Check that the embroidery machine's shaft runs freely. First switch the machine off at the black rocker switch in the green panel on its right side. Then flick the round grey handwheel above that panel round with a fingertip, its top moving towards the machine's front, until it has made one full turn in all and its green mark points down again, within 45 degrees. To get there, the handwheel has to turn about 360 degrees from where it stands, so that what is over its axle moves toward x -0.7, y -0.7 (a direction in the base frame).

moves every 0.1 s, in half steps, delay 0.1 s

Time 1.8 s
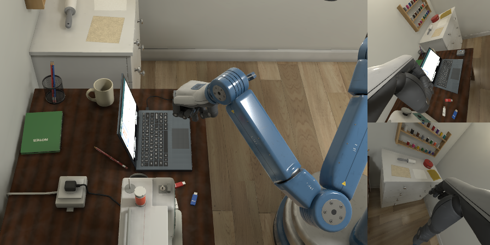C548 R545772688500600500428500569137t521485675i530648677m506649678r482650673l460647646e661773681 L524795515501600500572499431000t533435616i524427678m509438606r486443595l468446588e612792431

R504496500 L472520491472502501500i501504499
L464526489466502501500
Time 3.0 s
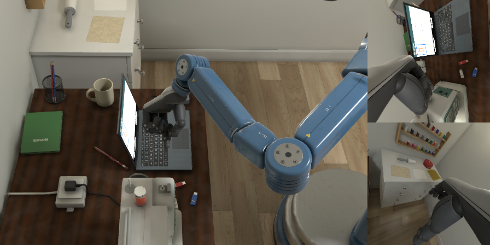C548 R545772688500600500428500569137t521485675i530648677m506649678r482650673l460647646e661773681 L499814502498571429569450448000t530438614i525435676m509438605r486443594l468445585e578746434

L473522487474504503500
L475524487476502503500i499498501
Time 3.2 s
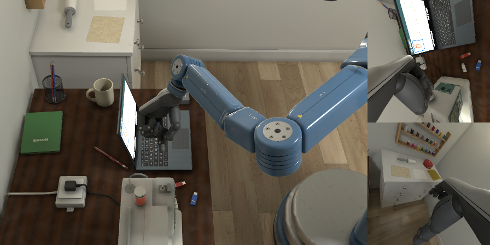C548 R545772688500600500428500569137t521485675i530648677m506649678r482650673l460647646e661773681 L495816500497562421568444453000t530438614i525435676m509438605r486443594l468445585e571734439

L472524489474502503500e436404593
L472524489474504503500i500497501e440426602
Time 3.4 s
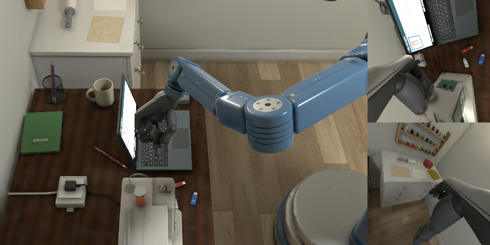C548 R546772688500600500428500569137t521485675i530648677m506649678r482650673l460647646e661773681 L492819498496554416569440459000t530438614i525434676m509438605r486443594l468445585e565721447

L472526489474504501500e446452600
L476520491480504501500i500499500e456474586
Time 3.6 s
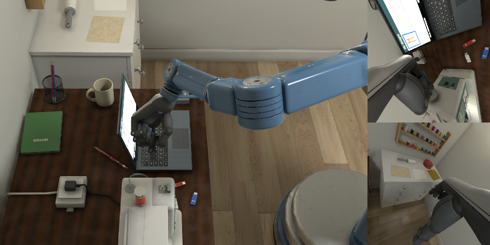C548 R546772688500600500428500569137t521485675i530648677m506649678r482650673l460647646e661773681 L490821497496546412569437464000t530437614i525433677m509438605r486443594l468445585e558713457

L490512496490502502500
R504496498
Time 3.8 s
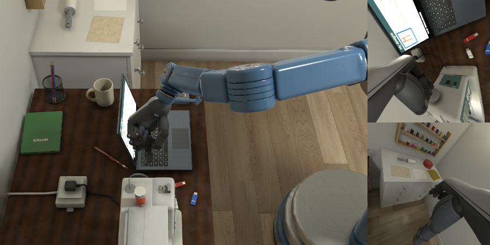C548 R545772688500600500428500569137t521485675i530648677m506649678r482650673l460647646e661773681 L486824496495537407568433470000t530437614i525432677m509438605r486443594l468445585e554710466

Li500502500
hold
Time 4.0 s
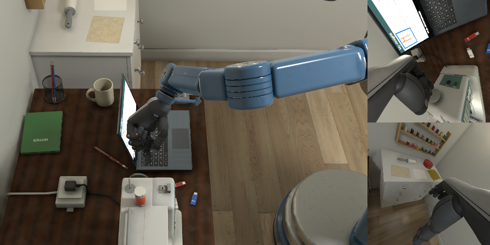C548 R545772688500600500428500569137t521485675i530648677m506649678r482650673l460647646e661773681 L486824496494537407568434469000t530437614i525432677m509438605r486443594l468445585e553710467

Li500501500
Li500499500
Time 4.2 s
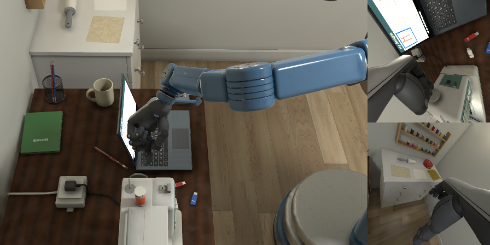C548 R546772688500600500428500569137t521485675i530648677m506649678r482650673l460647646e661773681 L486824495494538407568434469000t530437614i525433676m509438605r486443594l468445585e553710467

L504494500
L506492498
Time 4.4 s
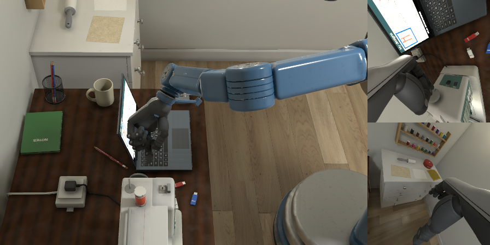C548 R545772688500600500428500569137t521485675i530648677m506649678r482650673l460647646e661773681 L486824496494538408568434469000t530438614i525434676m509438605r486443594l468445585e553710467

hold
hold
